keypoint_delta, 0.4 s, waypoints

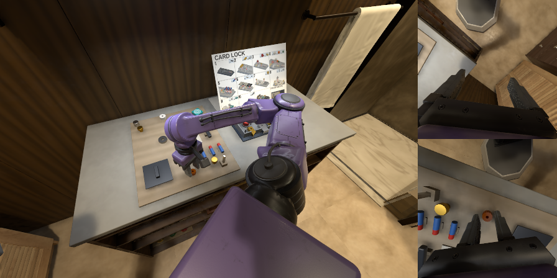R -62 511 291, 6 100 -5, -61 0 -79, 33. L -400 321 -14, 0 100 0, -60 0 -80, 94. Base. Head -53 49. Camera 549, 0 76 65, 100 0 0

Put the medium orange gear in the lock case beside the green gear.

R500514500499500500499500500 L500500500 B500500500
